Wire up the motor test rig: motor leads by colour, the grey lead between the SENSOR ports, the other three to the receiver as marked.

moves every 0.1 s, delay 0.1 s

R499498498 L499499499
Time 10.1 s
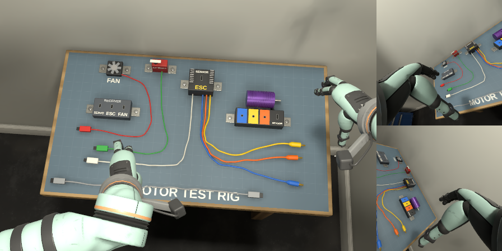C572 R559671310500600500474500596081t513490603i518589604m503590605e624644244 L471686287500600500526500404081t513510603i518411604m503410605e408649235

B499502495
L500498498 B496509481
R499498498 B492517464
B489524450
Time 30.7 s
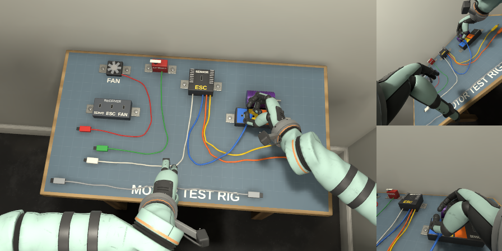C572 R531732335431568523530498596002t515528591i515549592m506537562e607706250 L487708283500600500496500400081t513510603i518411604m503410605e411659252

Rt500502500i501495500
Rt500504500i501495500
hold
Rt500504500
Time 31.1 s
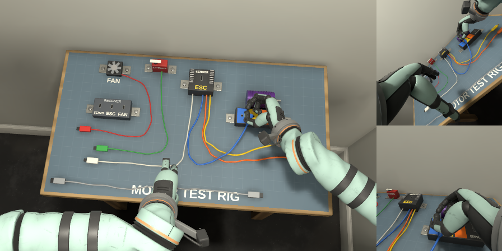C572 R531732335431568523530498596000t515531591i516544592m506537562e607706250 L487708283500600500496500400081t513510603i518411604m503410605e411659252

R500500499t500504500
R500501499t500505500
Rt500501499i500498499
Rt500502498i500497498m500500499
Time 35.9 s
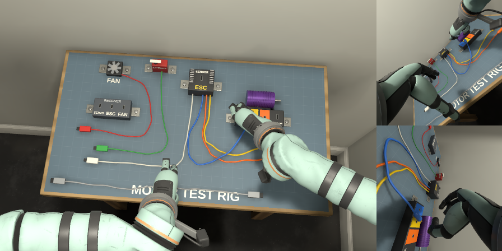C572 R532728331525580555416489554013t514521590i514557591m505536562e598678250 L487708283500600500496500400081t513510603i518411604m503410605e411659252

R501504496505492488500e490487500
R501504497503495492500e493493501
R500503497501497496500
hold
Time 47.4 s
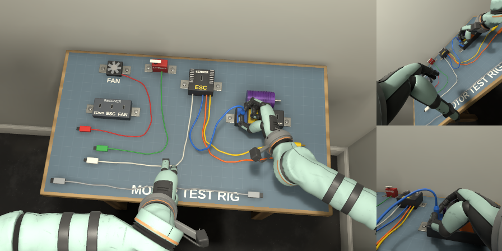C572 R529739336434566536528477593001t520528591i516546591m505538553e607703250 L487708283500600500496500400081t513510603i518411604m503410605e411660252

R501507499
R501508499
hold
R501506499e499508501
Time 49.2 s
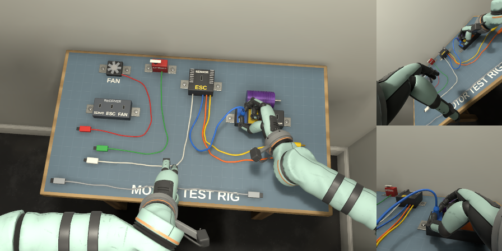C572 R530740336435566536529477593004t521526591i516548592m505538553e607705250 L487708283500600500496500400081t513510603i518411604m503410605e411659252

R499499499t496494499i499508499m500499505
Rt495496499m500499506
Rt496500500i500503500m500499506
R500498499t497499500i500504500m500500505
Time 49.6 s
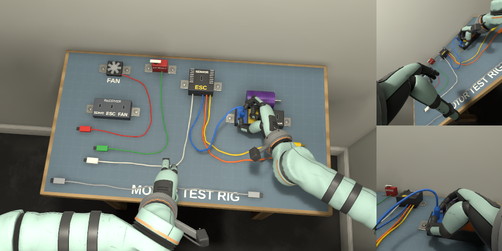C572 R529740336435566536528477593012t518521590i514555591m505537557e607705250 L487708283500600500496500400081t513510603i518411604m503410605e411659252

R502492497499500498500t498499500
R505486495498500496500
R509480493496499491500
R511476491493498485500t499497500i499503500
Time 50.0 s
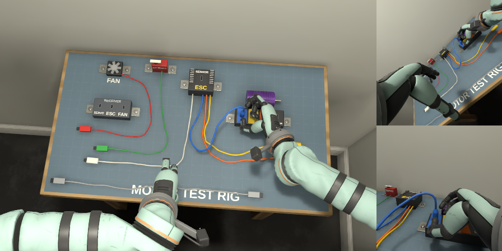C572 R531737335437569535528478593015t515520590i514559591m505536562e607701249 L487708283500600500496500400081t513510603i518411604m503410605e411659252

R514475488491498479500t499492500i499508500
R515477486489498475500t498487503i498513504
R515480485488498474500t499484509i499516510
R516484484487498474500t500484512i499513512
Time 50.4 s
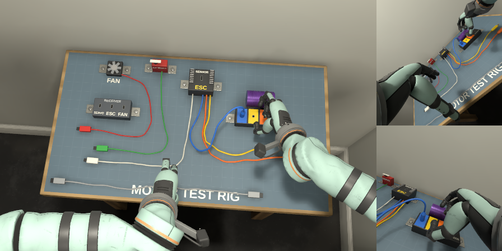C572 R538728330459588524520483597025t514514591i513566592m505537562e605683246 L487708283500600500496500400081t513510603i518411604m503410605e411659252

R517488484488498473500t500490510
R518490483488498473500i500504504
R518494482488498474500t499498502
R518498482488498474500
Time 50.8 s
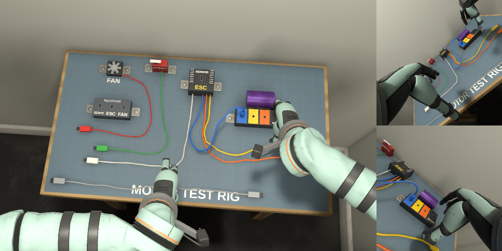C572 R546724323496600505512495599047t513499603i512580604m505537562e600671245 L487708283500600500496500400081t513510603i518411604m503410605e411659252

R518503482488498473500
R517508483488498474500
R514514486489499476500
R511519489491499480500
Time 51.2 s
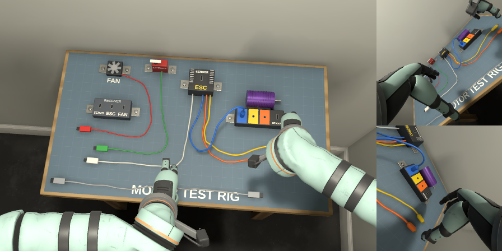C572 R556725314534593488509509599048t512498604i512581604m505537562e592664246 L487708283500600500496500400081t513510603i518411604m503410605e411659252

R507518493494499486500
R502514496496499490500
R500507498
hold
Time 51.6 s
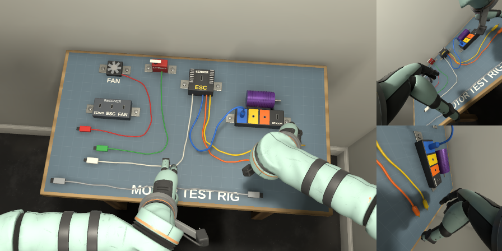C572 R560732311555581479511517598048t512498604i512581604m505537562e585663250 L487708283500600500496500400081t513510603i518411604m503410605e411659252

hold
R499503492
R498508486
R498510485
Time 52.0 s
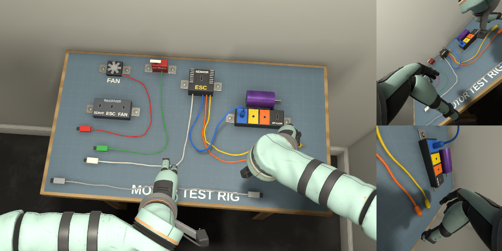C572 R559734310555581479511518598048t512498604i512581604m505537562e584663250 L487708283500600500496500400081t513510603i518411604m503410605e411659252

R497511486
R498513488
R498513491
R499510494
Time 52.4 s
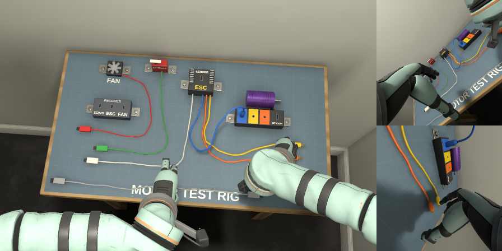C572 R559740304556581479511517598048t512498604i512581604m505537562e585664250 L487708283500600500496500400081t513510603i518411604m503410605e411659252

R499507496
R499503495
R499499493
R500499491i501499500
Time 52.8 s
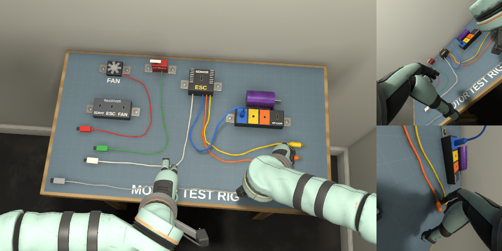C572 R558743302555581479511517598049t512498604i512582604m505537562e585665251 L487708283500600500496500400081t513510603i518411604m503410605e411659252

R500499490i501498500
R499499490500501500500
R499498492
R500493497501500500500
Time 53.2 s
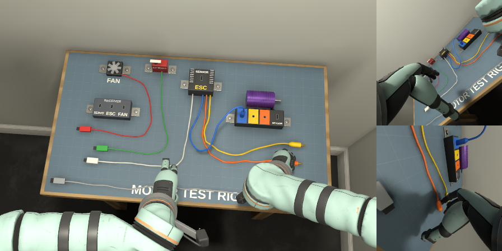C572 R558743298555581480511517598048t512498604i512581604m505537562e586665250 L487708283500600500496500400081t513510603i518411604m503410605e411659252

R501489503503500500500t501501498i501497497
R502488509504500499500t500506494i500492490
R503489513504500499500t500512487i500489487
R503491515504500499500t500512488i500490490
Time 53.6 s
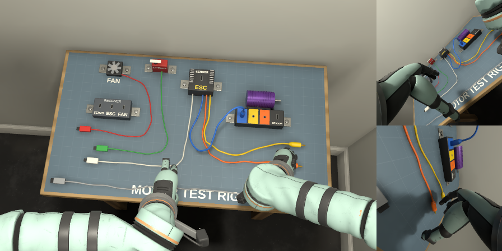C572 R558740300556581482512513598044t513500602i513576601m505537562e586663249 L487708283500600500496500400081t513510603i518411604m503410605e411659252

R503493516504500499500t501510491i501490495
R504495517504500500500t501508497i501490499
R504496517504500500500i501495500
R504497517504500499500i500495500
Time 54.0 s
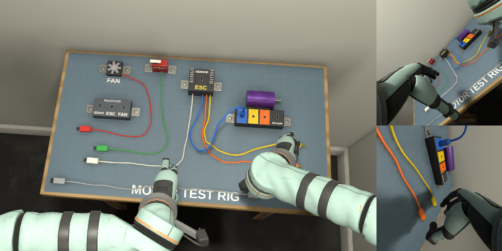C572 R560738308556582487512508599024t513513591i514563591m505537562e585664250 L487708283500600500496500400081t513510603i518411604m503410605e411659252

R504498517504499499500t500502500
R504498515504499500500
R503498511504500500500t500502500i500499500
R502498505
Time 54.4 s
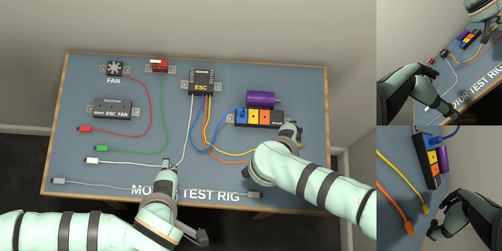C572 R562737315557582492511502599018t514517591i514558591m505537562e584665251 L487708283500600500496500400081t513510603i518411604m503410605e411659252

R500499501t500506498i501494498m500500499
Rt500502500i500499500m500500501
Rt501505499i501496499m499500500
R500499499t500500501i499503501m500500501
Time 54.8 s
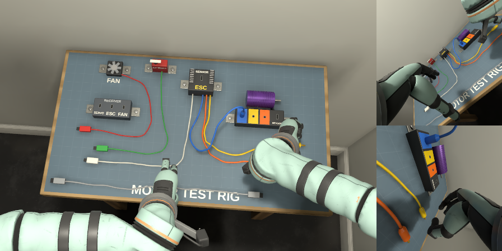C572 R562737317557582493512500599012t514521590i515555590m505537561e584666252 L487708283500600500496500400081t513510603i518411604m503410605e411659252

R501504499
R502509498
R502511498t500499500i500501500
R502512499
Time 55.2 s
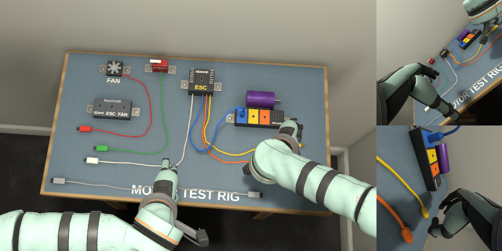C572 R563740317557582493512500599013t514521591i514557591m505536562e584667252 L487708283500600500496500400081t513510603i518411604m503410605e411659252

R501512499
R500511499
R500508499
R501505499
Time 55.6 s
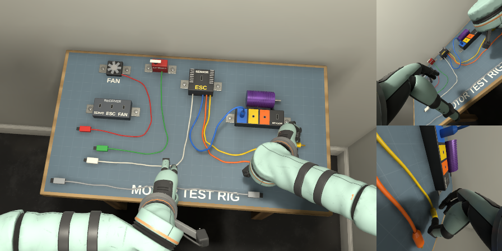C572 R563746317557582493512500599013t514521591i514557591m505537562e584670254 L487708283500600500496500400081t513510603i518411604m503410605e411659252

hold
hold
Rt500503500i500498500
Rt501505500i501495500
hold
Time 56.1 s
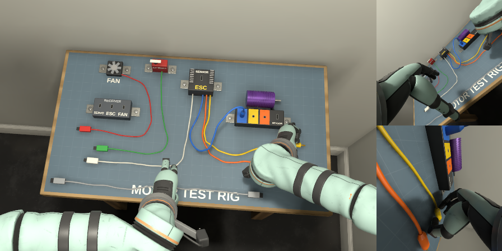C572 R563747317557582493512500599013t514521591i514557591m505537562e584671255 L487708283500600500496500400081t513510603i518411604m503410605e411659252

Ri500495500
Rt500502500i500495501
hold
Rt500502500i501495500
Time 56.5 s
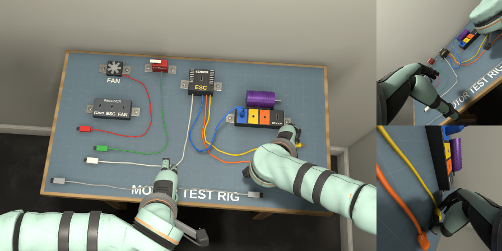C572 R563747317557582493512500599005t515526591i515552592m505537562e584671255 L487708283500600500496500400081t513510603i518411604m503410605e411659252

Rt500502500i501494500
Rt500499499i500499499
Rt500501498i500497498m500500499
Rt501505497i501495496m500500497
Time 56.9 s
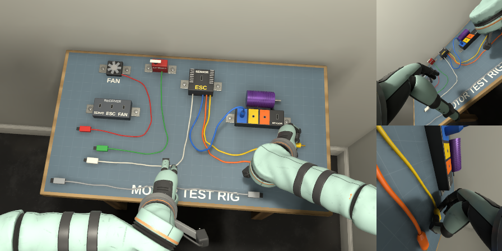C572 R563747317557582493512500599003t515527591i515548593m505537562e584671255 L487708283500600500496500400081t513510603i518411604m503410605e411659252

hold
Rt500503499i500497499m500500497
Rt500502499i500498499m500500497
hold
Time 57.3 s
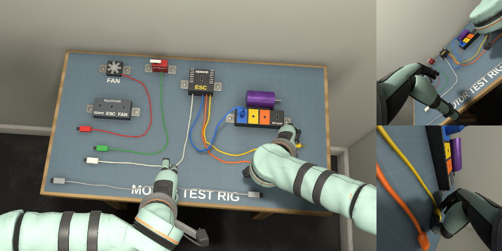C572 R563747317557582493512500599003t515527590i515547591m506537559e584671255 L487708283500600500496500400081t513510603i518411604m503410605e411659252

Rt500503499i500496499m500500497
hold
R499497499
R499492499
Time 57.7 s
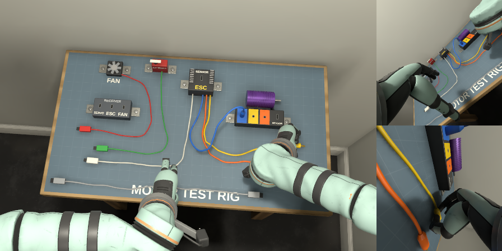C572 R563747317557582493512500599003t515527590i515547592m506537556e584671255 L487708283500600500496500400081t513510603i518411604m503410605e411659252

R499486499501500501500
R499482500502500507500
R499482500503501514500
R500483501504502517500
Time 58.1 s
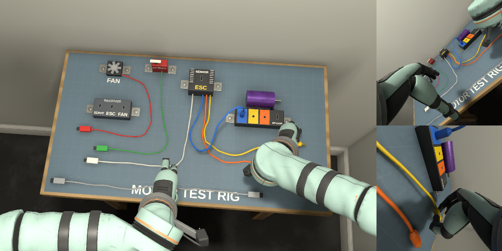C572 R563743318553584494511499599003t515527590i515547592m506537556e586669252 L487708283500600500496500400081t513510603i518411604m503410605e411659252

R499483502504502518500
R497484502504501518500
R496484503504501517500
R495485504503501517500
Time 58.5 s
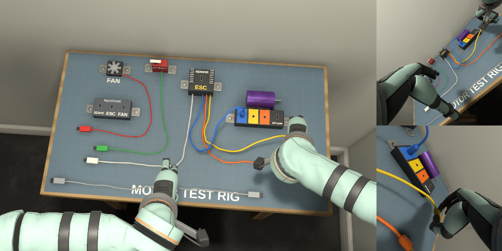C572 R561736319529596499514497599003t515527590i515547592m506537556e597670246 L487708283500600500496500400081t513510603i518411604m503410605e411659252

R494486504503501518500
R494487504504501517500
R493488505504502517500
R492489506504502518500
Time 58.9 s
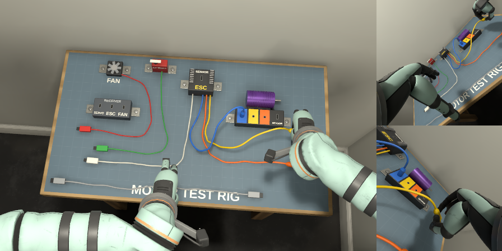C572 R558730321503600504517496598003t515527590i515547592m506537556e604673242 L487708283500600500496500400081t513510603i518411604m503410605e411659252

R491490507504501518500
R491492507504501517500
R490493506504501517500t501504499i501496498m500501499
R490494506504501518500
